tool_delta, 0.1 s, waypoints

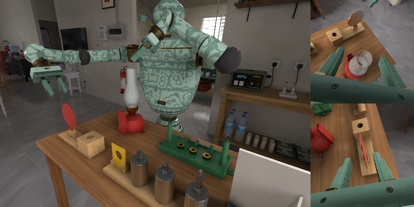R -409 191 636, 58 70 -42, -59 0 -81, 42. L -91 50 696, -69 71 -13, -18 1 98, 69. Base. Camera 1196, 1 35 94, 100 -2 0

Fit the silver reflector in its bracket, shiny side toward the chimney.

R501500500500500500500 L499482466499500500500 B500500500
